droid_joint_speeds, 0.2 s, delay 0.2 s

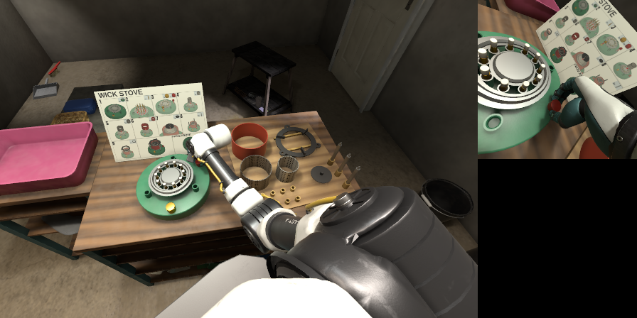R joints 22 7 75 16 -62 -14, 566 -258 83, 0 2 -100, 98 19 0, 18, tips 15 30 124, 24 63 125, 6 63 125, -10 43 56, -22 41 51. Torso joints 459. Base. Head -39 52. Camera 50 -50 775, 48 -39 -78, -62 -78 0

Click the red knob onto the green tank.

[0.01, 0.00, -0.08, 0.01, 0.07, -0.02, 0.97, 0.000, 0.000, 0.000, 0.000, 0.000, 0.000, 0.000, 0.000, 0.000, 0.000, 0.000, 0.000, 0.000, 0.000, 0.000, 0.000, 0.000, 0.000, 0.00, 0.00, 0.00]
